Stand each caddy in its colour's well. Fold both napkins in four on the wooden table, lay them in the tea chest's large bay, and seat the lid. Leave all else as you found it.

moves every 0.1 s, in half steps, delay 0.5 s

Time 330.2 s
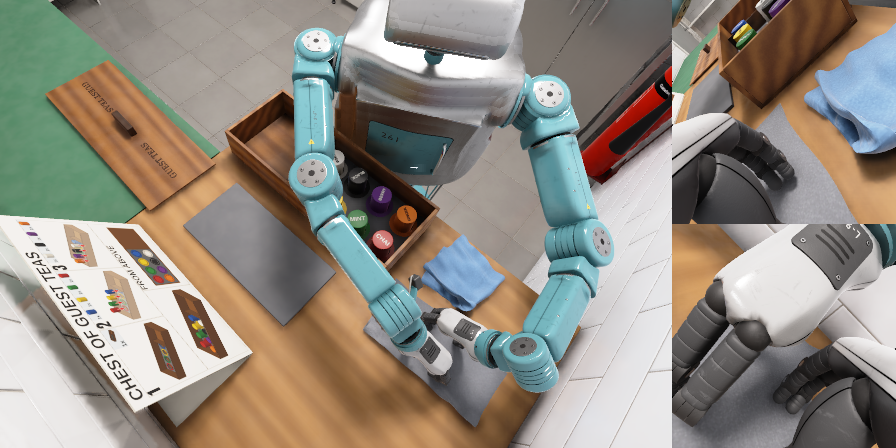C565 R550707273499600500577501436046t515516624i521577626m504578625e494658348 L564707287500600500577500436046t515484624i521423625m504423625e623669322

Rt501506500i500494500m500495500 Lt500495500i500504500m500504500
Ri500495500
Rm500495500 Li500504500m500504500
Rt500505500i500494500m500495500 Lt500495500i500504500m500504500
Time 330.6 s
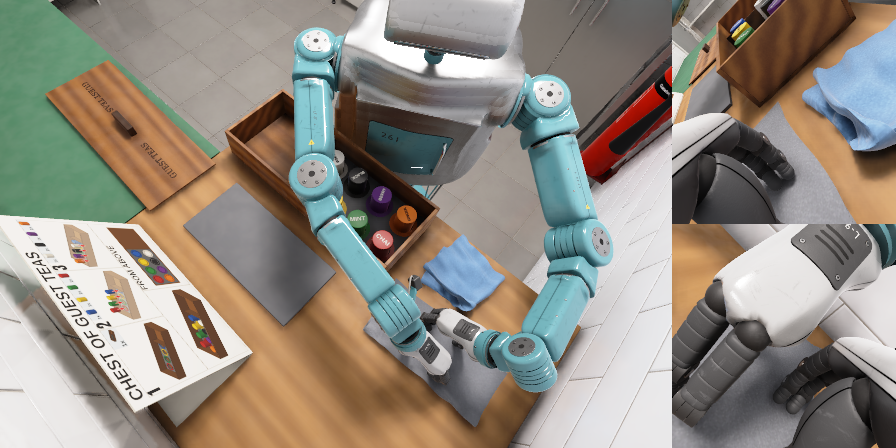C565 R550708273500600500577500436045t515516624i521576626m504578625e494658348 L564708287500600500577500436046t515484624i521423625m504423625e623669322

Rm500495500 Li500504500m500504500
Rt500504500i500494500m500495500 Lt500495500i500504500m500504500
Rt500504500i500494500m500495500 Lt500495500i500504500m500504500
Rt500505500i500494500m500495500 Lt500495500i500504500m500504500
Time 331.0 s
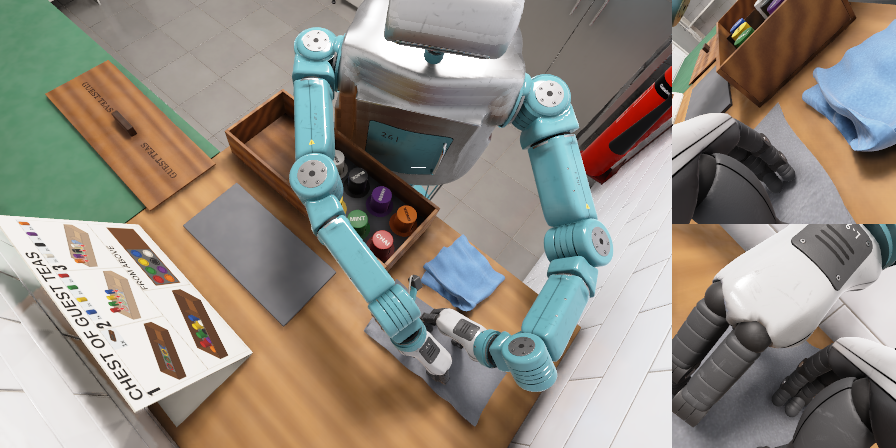C565 R551708273500600500577500436037t515520624i521573626m504573625e494659348 L564708287500600500577500436040t515482624i521426625m504426625e623669322

Rt500505500i500494500m500495500 Lt500495500i500504500m500504500
Rt500505500i500493500m500495500 Lt500495499i500504500m500504500
Rt500505500i500493500m500495500 Lt500494499i500504500m500504500
Rt500505500i500493500m500495500 Lt500495500i500504500m500504500
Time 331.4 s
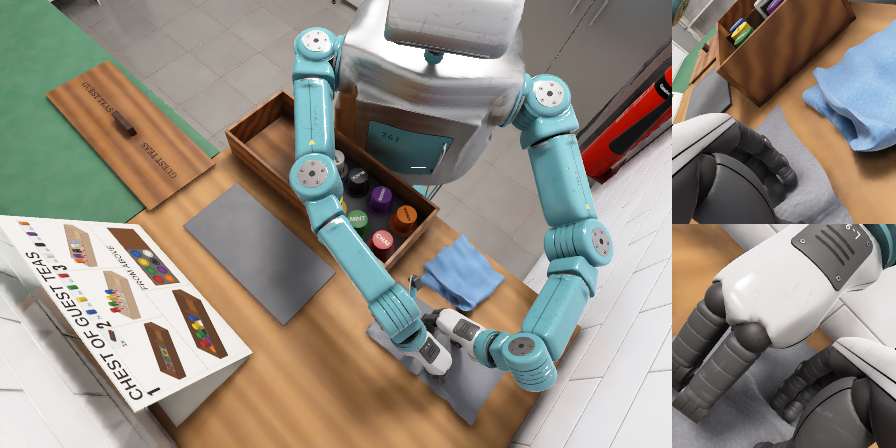C565 R551708273500600500577500436028t515524625i521567626m504567625e494659348 L564708287500600500577500436033t515479625i521430625m504431625e623669322

Rt500505500i500493499m500495500 L502506499i500504500m500504500
Rt500506500i500492499m500495500 Lt500497500i500504500m500504500
Rt500506500i500493499m500495500 L502508499t500495500i500504500m500505500
R497510499500500500500t500507499i500494499m500495500 Li500504500m500505500
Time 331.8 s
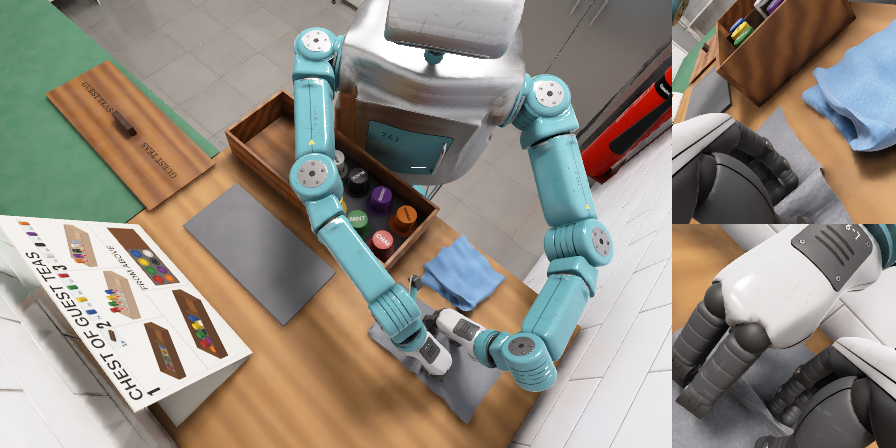C565 R551708273500600500577500436016t515529625i521560626m504561625e494659348 L564708287500600500577500436024t515474624i521435625m504436625e623669322

Ri500494499m500495500 Lt501495500i500504500m500505500
R499508498t500502499m500494500 Lt501495500i500504500m500505500
Ri500498499m500494499 Lt500494500i500504500m500505500
R497508499t501518494i498489496m500495497 Lt500494500i500504500m500505500
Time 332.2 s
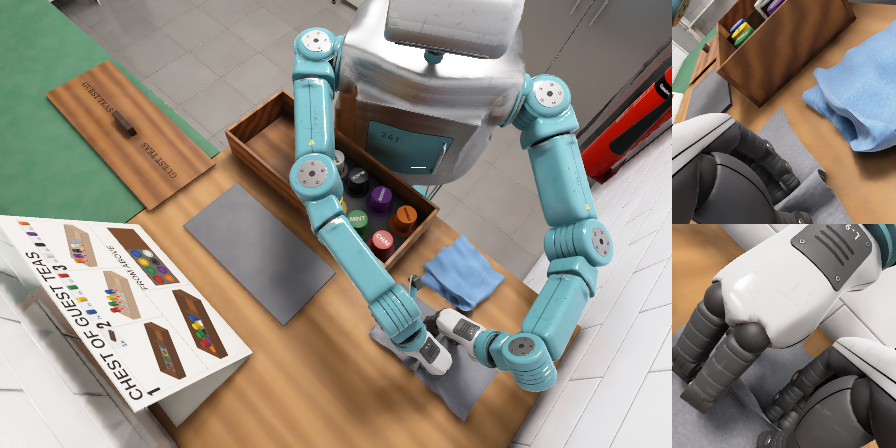C565 R550708273500600500577500436005t515534625i521553626m504555625e494658348 L564708287500600500577500436015t515470624i521439625m504441625e623669322

Rt503533486i497481490m501492494 Lt500498499i500505500m500506500
Rt505542478i496472485m501489492 Li500505500m501500500
R497508499i497473485 Li500505500
Li500505499m500498500
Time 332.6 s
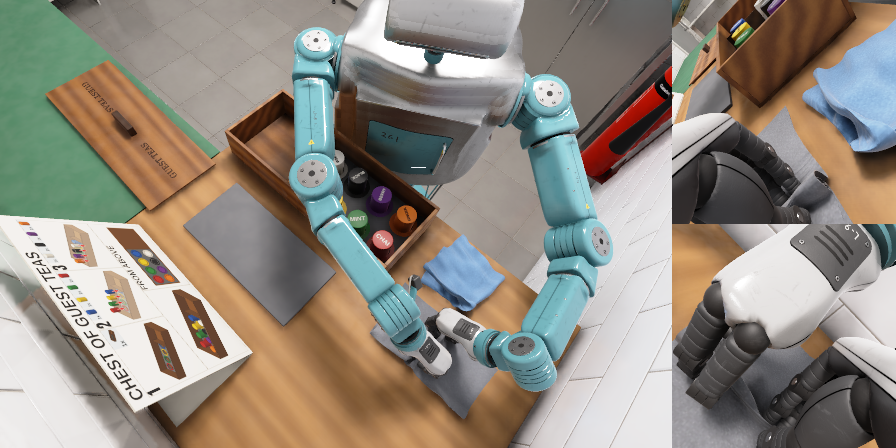C565 R551708273500600500577500436002t515533625i522551626m504550626e494659348 L564708287500600500577500436008t515467625i521443625m504445626e623669322

Lt501492498i500504498m500503499
R497510499 Lt503477492i499513494m500508497
Lt505465483i498521488m501513494
Lt506462480i496523487m501514493
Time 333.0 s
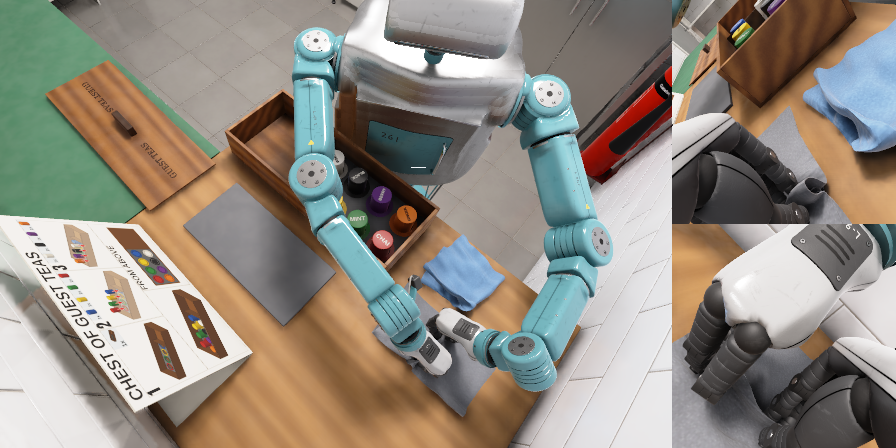C565 R551708273500600500577499436000t515537624i522551626m505550625e494659348 L563708287500600500577500436002t514466624i521449626m504448625e623670322

R496508500
L502508499i497524486
L502510499t506462480i497525486m501513493
R497510499
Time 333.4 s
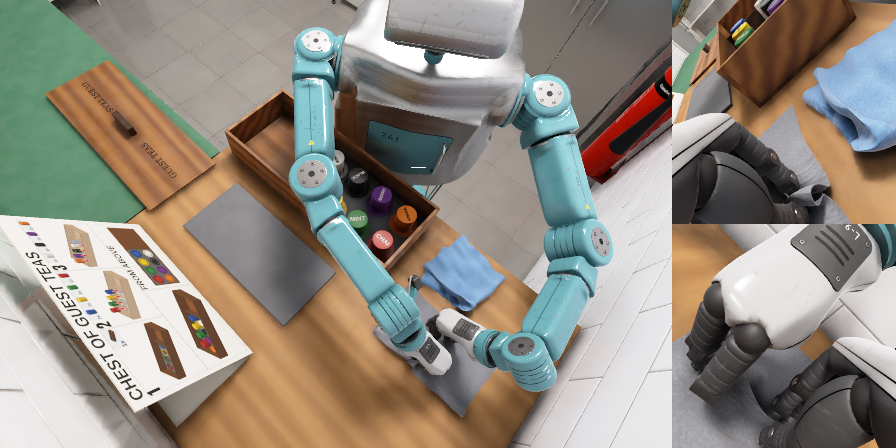C565 R551708273500600500577499436000t515537624i521551626m505550625e494659348 L564708287500600500577500436000t515464624i523451625m505449625e623670322

L502508499m502513493
Lt507461480i497526486
R497508499
Lm502514493
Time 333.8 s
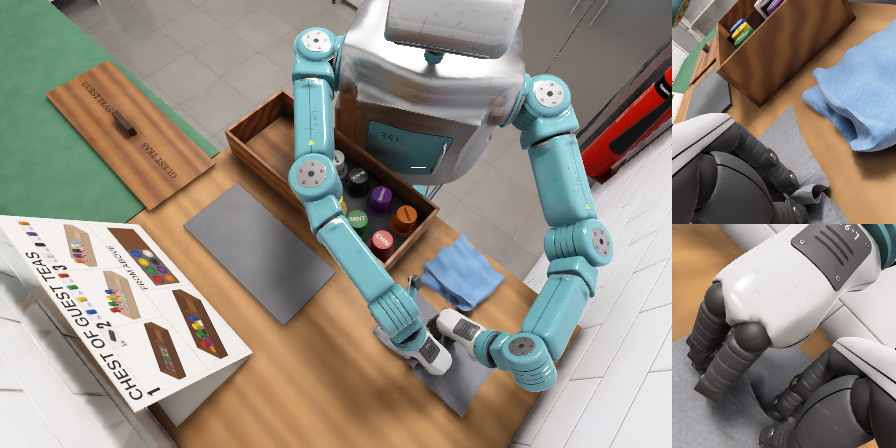C565 R551708273500600499577499436000t515537624i521551626m505550625e494659348 L564708287500600500577500436000t514464624i521450625m503450625e623670322

Li497526485
Lt506460479
Li496527485
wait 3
R497500499 L502500499m502514492
R497488499 L502488499
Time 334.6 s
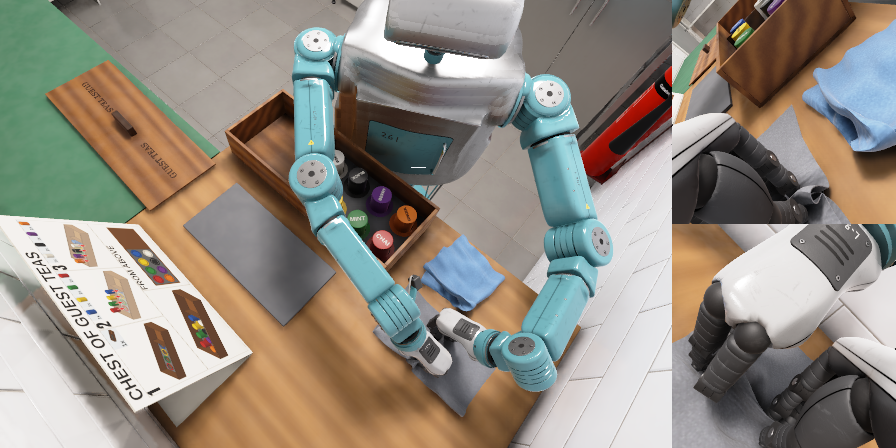C565 R551708273500600500577499436000t515537624i521551626m505550625e494659348 L564708287500600500577500436000t514464624i522451625m504451625e623670322

R497472499501500502500e497474497 L502472499
R498456501e497466497 L500456500
R498446501e498466496 L501446502
R498440501 L500438500
R498434501 L500434500
R498432501 L496432502500502500500t506459478m503514492
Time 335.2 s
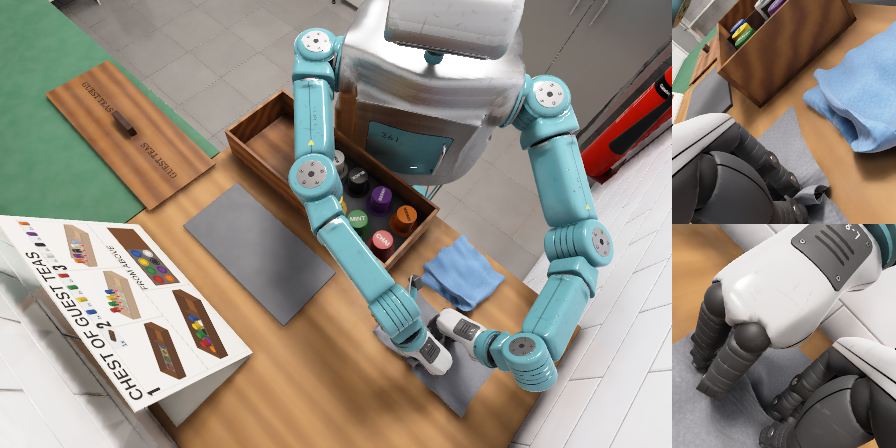C565 R551706273500600500577500436000t515537624i521551626m505550625e494656348 L564706287500600500577500436000t514464624i522451625m503451625e623668322

R496434502e503454503 L497432503
R495436502500502500500e499454503 L497436503502502499500
R493444503e495464504 L493444505e491460495
R488454507 L488452507500502500500e496460495
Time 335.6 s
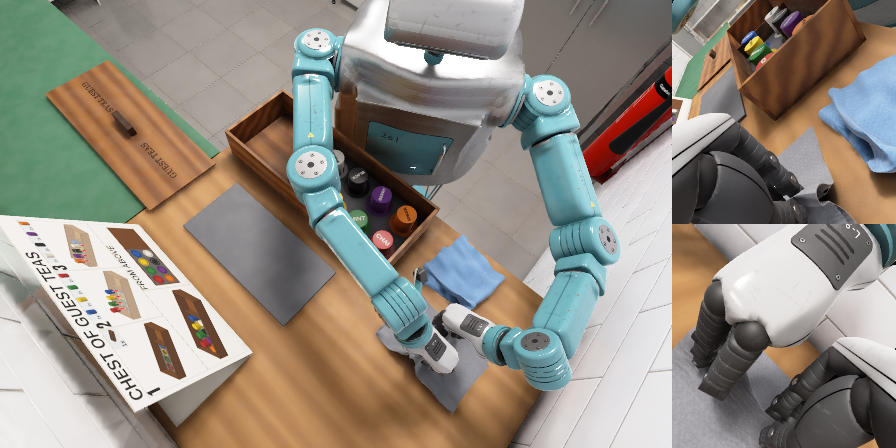C565 R550694273500600500577500436000t515537624i521551626m505550625e493649348 L564694287500600500577500436000t514464624i522451625m503451625e622663320

R476458519500502500500 L478458519m502514492e494470496
R461464530 L463464530500502500500
R452474539500502500500 L452474539
R448486540502502499500 L451486541500502500500
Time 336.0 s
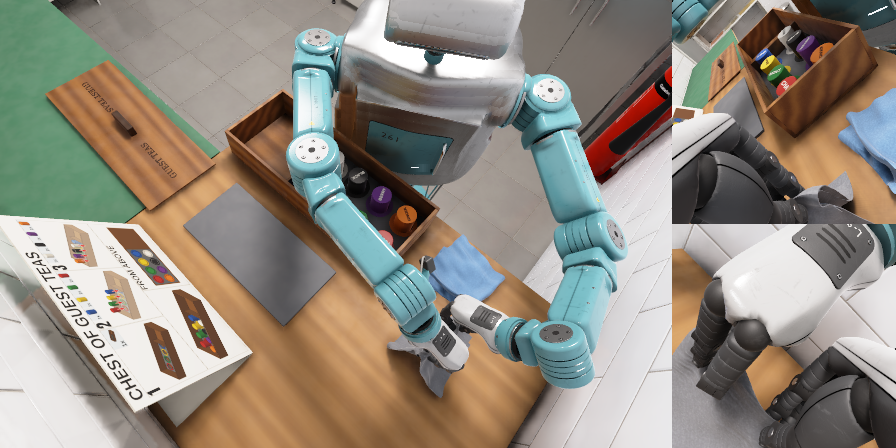C565 R550680274500600500576500435000t515537624i521551626m505550625e493640348 L563680287500600501576500435000t514464624i522451625m503451625e620655319

R450496540 L452496541
R452500539 L453498538500502500500
R452502541501502502500 L452500539
R452502541 L452502541
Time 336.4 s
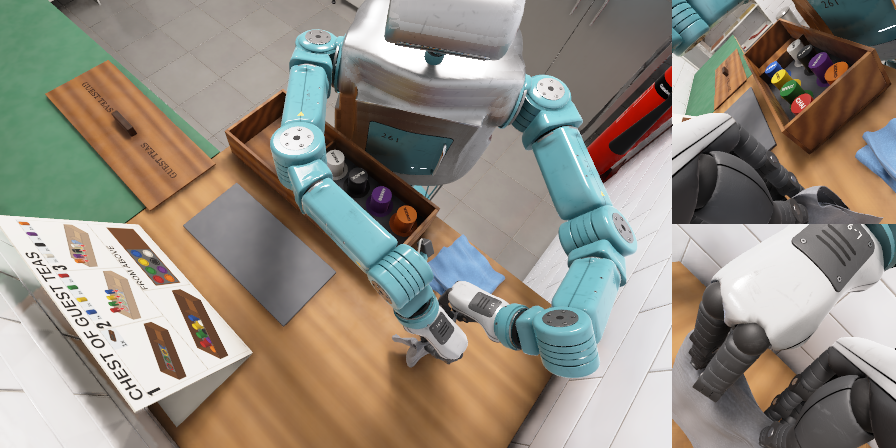C565 R544671278500600500575500434000t515537624i521551626m505550625e480636350 L557671292500600500575500434000t514464624i522451625m504451625e617650318

R457504536 L459504536
R465504529 L466502528e487498499
R474502520 L475502522
R482502514 L483502516
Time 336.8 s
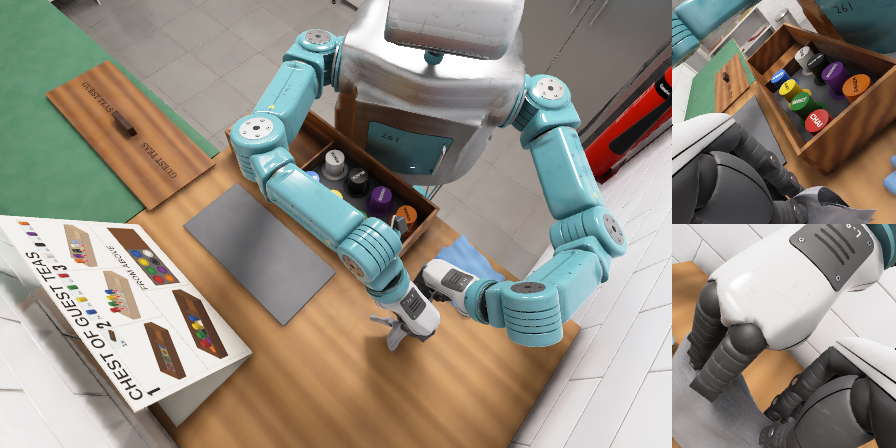C565 R533670287500600500574500433000t515537624i521551626m505550625e465636354 L546670301501600500574499433000t514464624i522451625m504451625e613651318

R491502508 L492502508
hold
L500500500
hold
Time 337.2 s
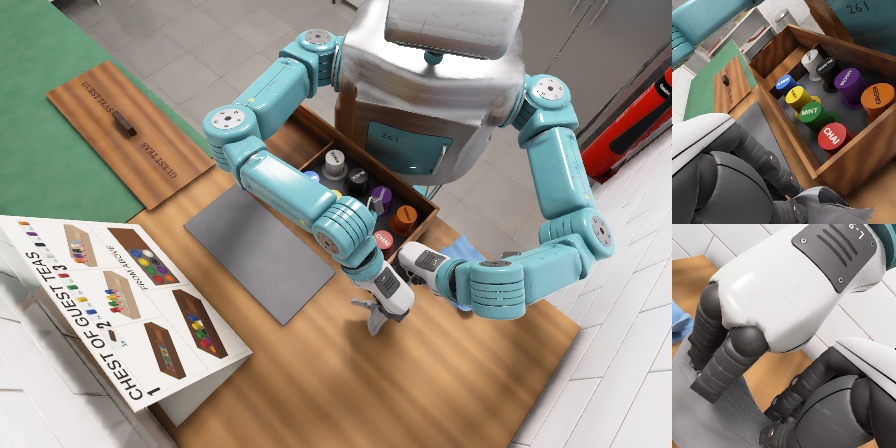C565 R525671294499600500574501433000t515537624i521551626m505550625e456637358 L538671308501600500574499433000t514464624i522451625m504451625e610652318

hold
hold
hold
hold
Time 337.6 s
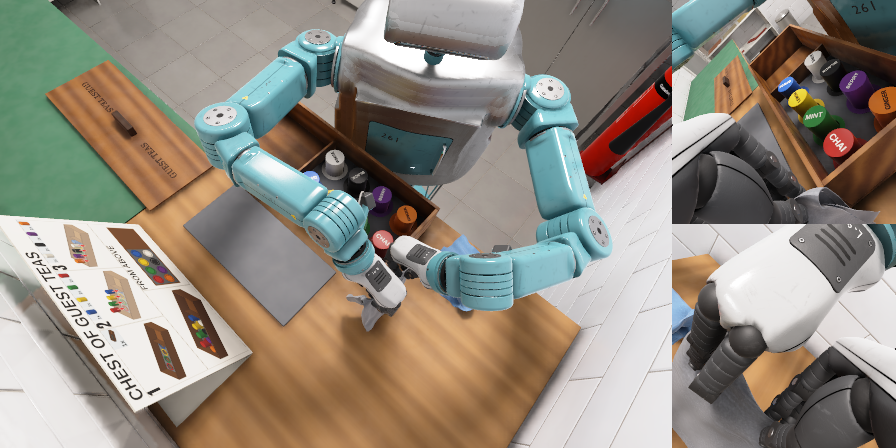C565 R523671296499600500574501433000t515537624i521551626m505550625e454638359 L536671309501600500574499433000t514464624i522451625m504451625e609652318

hold
hold
R502506499 L504506498
R505514496 L505514496501500502500
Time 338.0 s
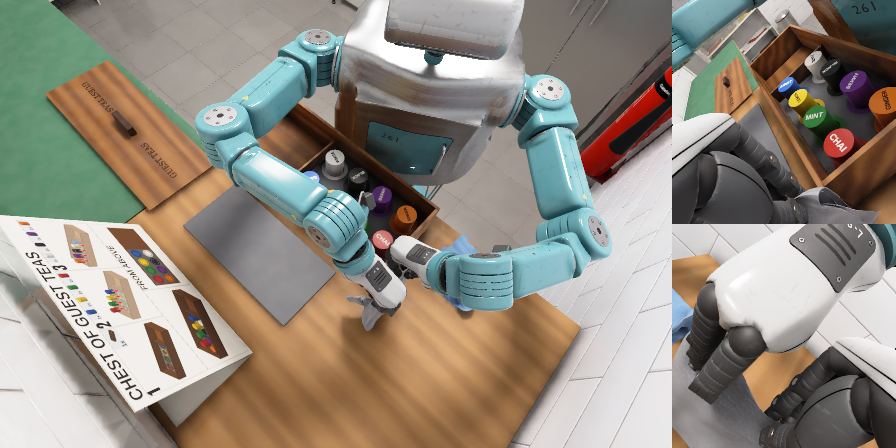C565 R523671295499600500574501433000t515537624i521551626m505550625e454638359 L536671309501600500574500433000t514464624i522451625m504451625e609652318

R509522492502500499500 L508522492503500503500
R513526490 L510526489503500503500
R516528486503500501500 L516530486502500504500
R521530482 L521532482502500504500
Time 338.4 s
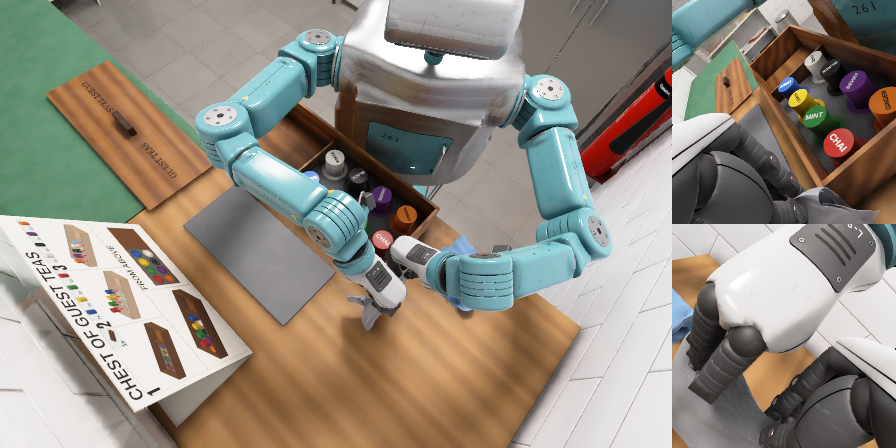C565 R523671295499600500574501433000t515537624i521551626m505550625e454638359 L537671309501600500574500433000t514464624i522451625m504451625e609652318

R525532478502500504500 L523530479503500503500
R524532476502500504500 L524530476
R525530478502500504500 L524530476501500502500
R525530478502500504500 L525530478501500502500
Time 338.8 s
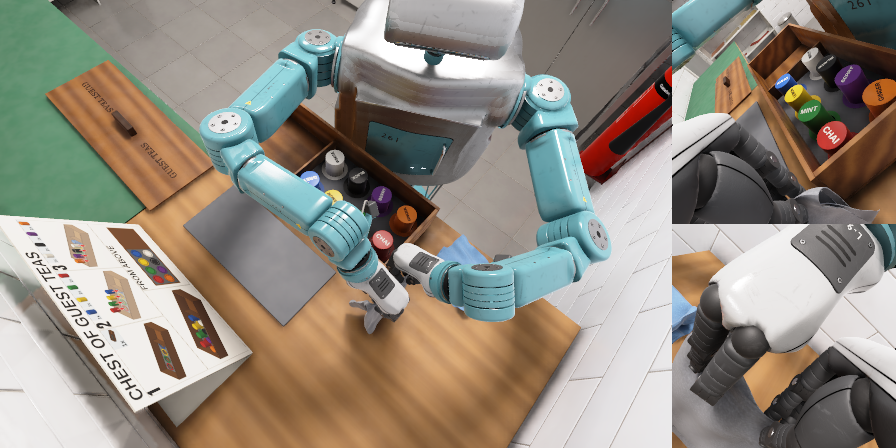C565 R526676293499600502574502433000t515537624i521551626m505550625e457640357 L539677307498600502574502433000t514464624i522451625m504451625e612656318

R525530478 L525530478503500503500
R523530479503500501500 L525530478
R523532479503500501500 L523530479501500502500
R523532479501500502500 L523530479501500502500
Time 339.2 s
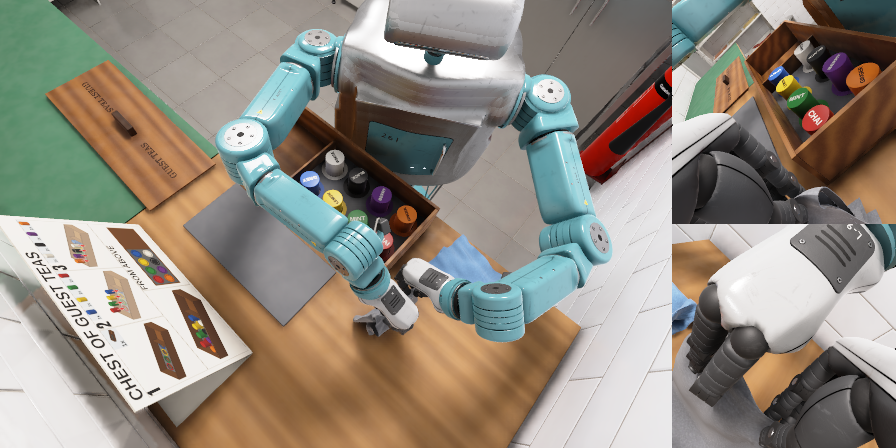C565 R531683289497600503574505433000t515537624i521551626m505550625e464643353 L544683302497600503574505433000t514464624i522451625m504451625e615660319

R523532479501500502500 L523532479
R523532479502500504500 L523532479501500502500
R525530478 L525530478501500502500
R525530478501500502500 L525530478503500501500
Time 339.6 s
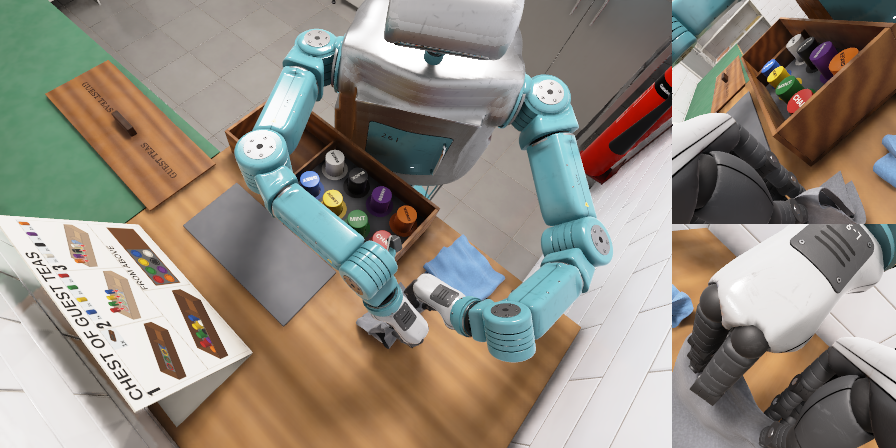C565 R536690284495600505574507433000t515537624i521551626m505550625e473646350 L549690298495600505574507433000t514464624i522451625m504451625e618663320

R524530476501500502500 L523530479503500501500
R523530477501500502500 L522530480502500504500
R522526480501500502500 L521526482e504502500
R518522486501500502500 L517522484501500502500e500498500
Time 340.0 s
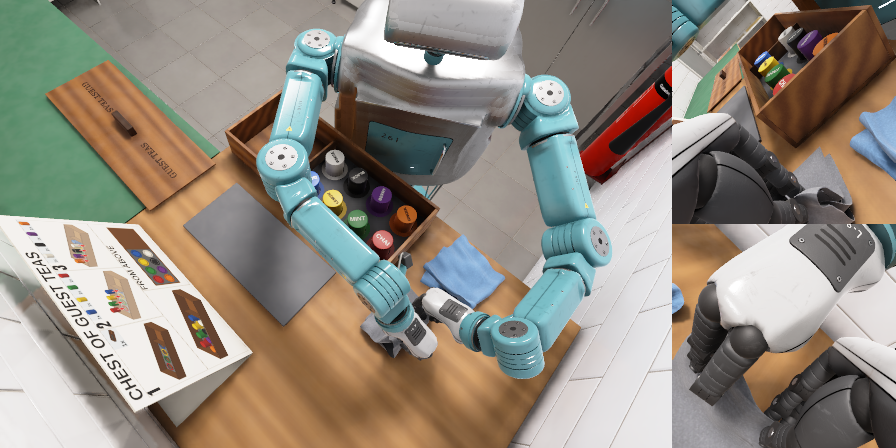C565 R541696280493600506574509433000t515537624i521551626m505550625e482650348 L554696293493600506574509433000t514464624i522451625m504451625e620666320

R513514490501500502500 L512514488
R508510492 L508510492
R505506496 L505506496
hold
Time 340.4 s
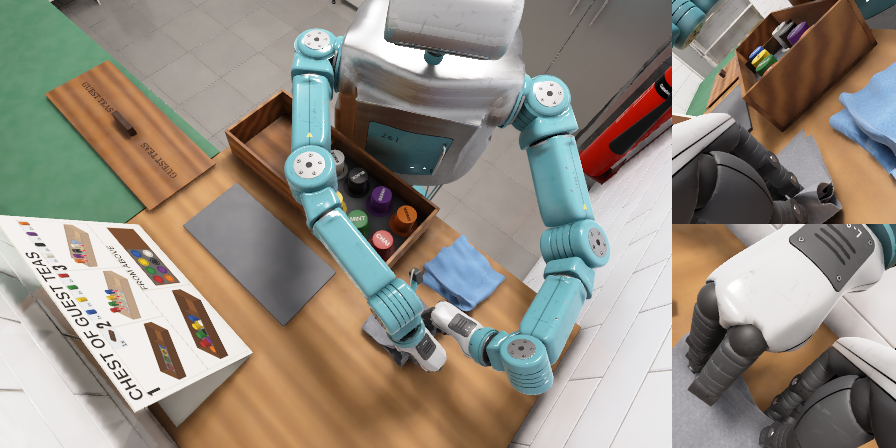C565 R546703275492599508574511433000t515537624i521551626m505550625e496652348 L559703289491599508573512433000t514464624i522451625m504451625e620667321

hold
hold
Rt505537481i497475487m500490494 Lt505462481i496524487m501512493
Rt502524491i498486493m499496497 Lt503474490i498513493m500505496
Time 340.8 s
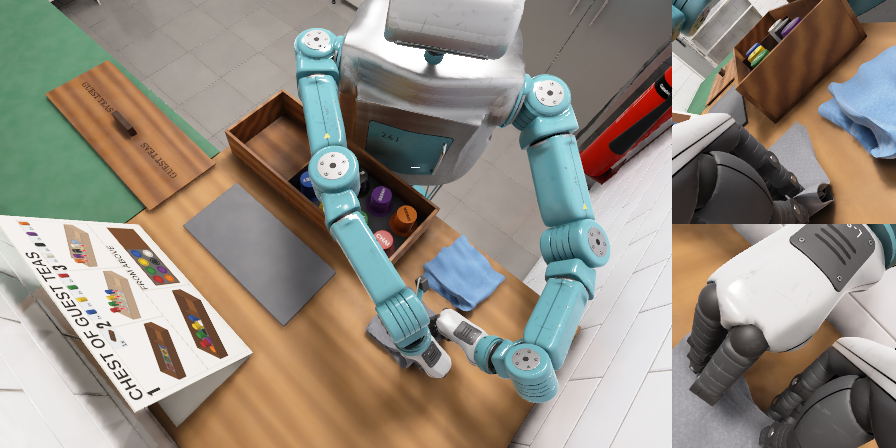C565 R548705273492599508574512433000t515537624i521551626m505550625e504653348 L561705287491599508573512433000t514464624i522451625m504451625e620667321

Rt500504498i500505500m499507500 Lt501495498i499496499m500493499
Rt500501500i501504500m499505501 Lt501497500i499495500m500495500
R500500500501500502500t501494500i503509499m500511501 Lt501504500i499490500m501490500
Rt500495501i502505499m500505501 L500500500502500499500t501503501i499493500m501494501
Rt500492501i501508500m500508500 Lt500508500i499491500m500491500
Rt500494500 Li500494500
hold
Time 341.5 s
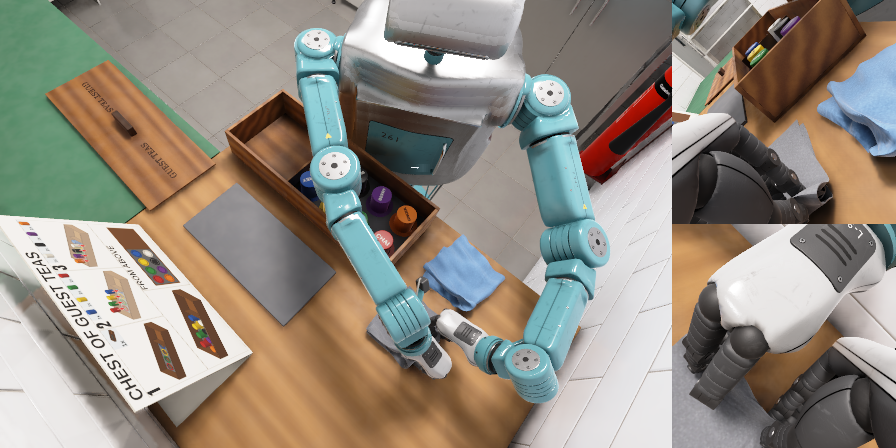C565 R548705273491599508574512433000t515539624i519554626m504553624e504653348 L561705287491599508573512433000t515462624i522447625m504447625e620667321

Rt500498500 Lm500499500
hold
Ri499500500
hold
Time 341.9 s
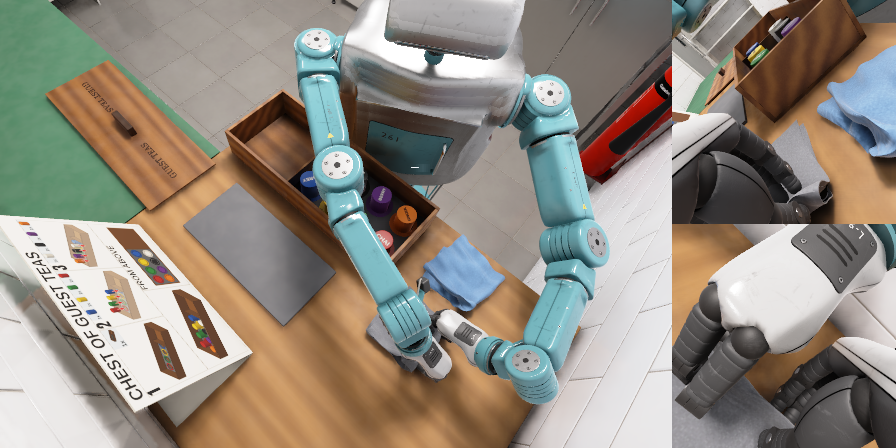C565 R548705273491599509573513433014t515532625i522562625m504562625e505653349 L561705287491599509573512433014t515467624i521438625m504438625e619667321

hold
R502494499497502497500t500499500i500501500m500501500 L500494500497500499500t500502500m500499500
R501486497496502495500t500498500i500502500m500502500 L502486499495500498500t500504500i500497500m500497500
R497476499495500493500t500497500i500503500m500503500 L504476498493500494500t500503500
R501468497492500491500t500498500m500502500 L504470498492500492500t500503500m500497500
R499466498492500491500t500497500i500504500m500503500 L502466499492500491500t500503500i500497500m500497500
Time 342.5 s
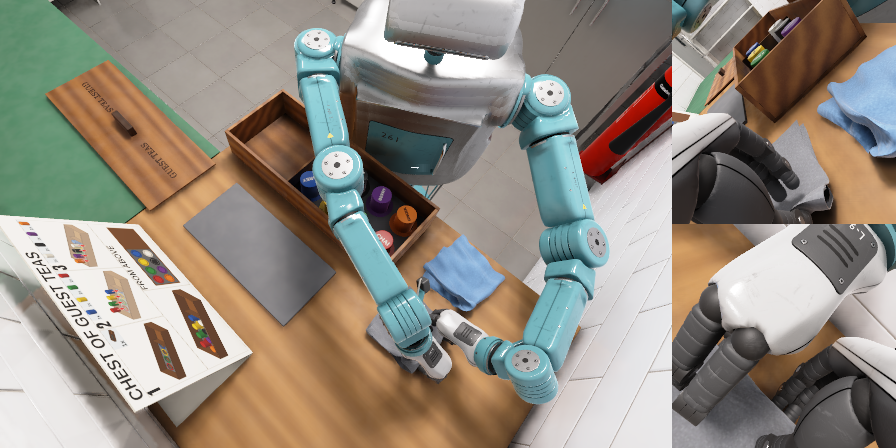C565 R548705273491599509574513433020t515529625i521564626m504564625e505653349 L561705287491599509573512433020t515470624i521435625m504436625e619667321

R499468498492500492500t500498500i500502500m500502500e466486497 L502468499492500492500
R499476498495500493500t500497500i500503500m500503500e478486499 L502474499496500495500t500502500i500498500m500498500
R499486498 L503484501498500496500
R500492500499500498500 L500492500
